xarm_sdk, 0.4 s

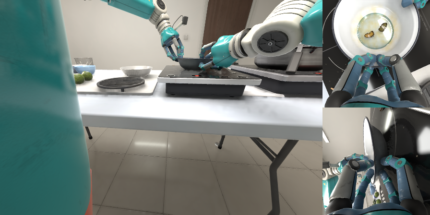R 536 301 855, 39 87 -29, -73 10 -68, 19, tips 0 -15 123, 21 0 123, 0 18 123, -14 0 123. L 542 439 858, 19 -51 -84, -45 -80 38, 2, tips 0 8 122, 7 0 122, 0 -8 123, -7 0 123. Camera 138 71 875, 57 69 -44, 77 -63 0
right.set_servo_cartesian([535.8, 300.8, 854.8, -112.7, 42.5, -40.0])
right.set_gripper_position(130)
right.move_thumb(0.0, -14.6, 122.9)
right.move_index(20.7, 0.0, 123.3)
right.move_middle(0.0, 18.1, 123.2)
right.move_ring(-14.0, 0.0, 123.4)
left.set_servo_cartesian([541.8, 438.7, 858.2, 155.5, -22.3, -19.6])
left.set_gripper_position(16)
left.move_thumb(0.0, 7.8, 122.4)
left.move_index(7.1, 0.0, 122.3)
left.move_middle(0.0, -7.9, 123.4)
left.move_ring(-7.5, 0.0, 122.7)

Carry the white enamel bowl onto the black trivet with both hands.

right.set_servo_cartesian([535.8, 301.1, 855.0, -112.7, 42.5, -40.0])
right.set_gripper_position(91)
right.move_thumb(0.0, -8.1, 123.0)
right.move_index(21.1, 0.0, 123.5)
right.move_middle(0.0, 18.3, 123.5)
right.move_ring(-10.7, 0.0, 122.9)
left.set_servo_cartesian([541.7, 438.4, 858.3, 155.5, -22.3, -19.7])
left.set_gripper_position(0)
left.move_thumb(0.0, -7.8, 112.3)
left.move_index(-14.9, 0.0, 106.5)
left.move_middle(0.0, 17.4, 106.0)
left.move_ring(14.2, 0.0, 107.1)
